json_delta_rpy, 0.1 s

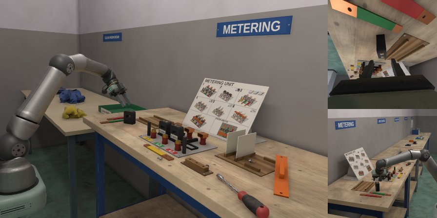R 613 156 110, 32 -57 -76, 88 48 1, 50. Base. Camera -48 -1096 385, 58 79 -21, 81 -59 4

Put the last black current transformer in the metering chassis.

{"arm": {"position": {"x": 1.5, "y": -2.4, "z": -9.4}}}
